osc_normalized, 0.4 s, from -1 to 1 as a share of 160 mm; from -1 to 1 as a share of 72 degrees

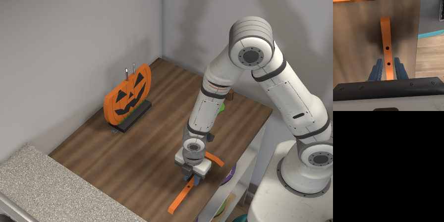R 383 123 40, -1 -1 -100, -99 11 0, 28. Base. Camera 106 820 1168, 32 -60 -73, -88 -48 0

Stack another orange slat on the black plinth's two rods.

[0.000, 0.002, -0.119, 0.001, -0.003, -0.003, 0.50, 0.000, 0.000, 0.000]
